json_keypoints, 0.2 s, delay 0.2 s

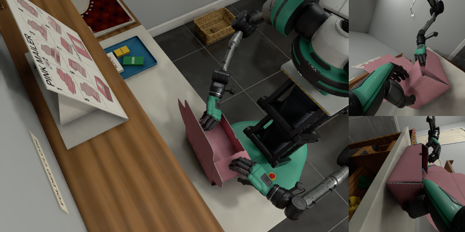R 468 -124 827, 69 -5 -72, 20 97 13, 4, tips 13 36 123, 21 54 123, 5 56 125, -12 59 121, -28 60 109. L 485 127 895, 37 -61 -70, 9 78 -62, 52, tips 15 -13 124, 21 -80 126, 4 -80 126, -13 -81 122, -28 -83 109. Base. Camera 876 307 1884, -27 -43 -86, -86 52 1
{"right": {"points": [384.8, -118.4, 913.8, 465.4, -135.6, 825.7, 470.2, -112.4, 828.9], "thumb": [13.0, 36.4, 122.9], "index": [20.5, 54.4, 122.5], "middle": [5.5, 56.2, 125.0], "ring": [-11.9, 59.2, 121.3], "little": [-27.7, 60.3, 109.1]}, "left": {"points": [439.7, 200.3, 979.5, 488.0, 155.2, 873.1, 481.3, 99.5, 917.8], "thumb": [14.9, -13.5, 124.3], "index": [21.1, -80.2, 125.8], "middle": [4.5, -80.2, 125.7], "ring": [-13.0, -81.1, 121.5], "little": [-27.6, -83.0, 109.3]}, "base": [0.0, 0.0, 0.000]}

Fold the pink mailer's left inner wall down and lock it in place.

{"right": {"points": [384.4, -118.8, 907.7, 467.5, -134.0, 821.9, 471.5, -114.6, 824.7], "thumb": [17.1, 64.6, 109.8], "index": [20.3, 46.0, 119.0], "middle": [5.2, 45.4, 119.9], "ring": [-11.9, 56.2, 120.3], "little": [-26.8, 57.3, 109.1]}, "left": {"points": [431.3, 146.9, 976.5, 490.6, 132.6, 867.2, 482.7, 67.0, 895.0], "thumb": [14.9, -14.2, 124.3], "index": [21.1, -80.4, 124.8], "middle": [4.5, -80.2, 125.8], "ring": [-13.0, -81.3, 121.5], "little": [-27.6, -83.2, 109.3]}, "base": [-0.1, 0.0, 0.000]}
